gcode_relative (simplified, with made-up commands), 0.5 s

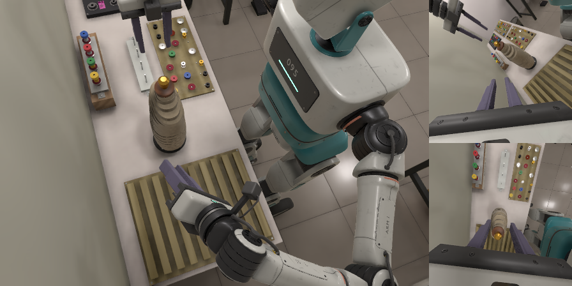R 426 -201 406, 0 0 -100, -100 7 0, 55. L 500 125 404, 15 -82 -55, -62 35 -70, 25. Base. Camera 553 338 1057, -23 -33 -92, -92 39 8

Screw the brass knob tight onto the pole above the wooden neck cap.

M2
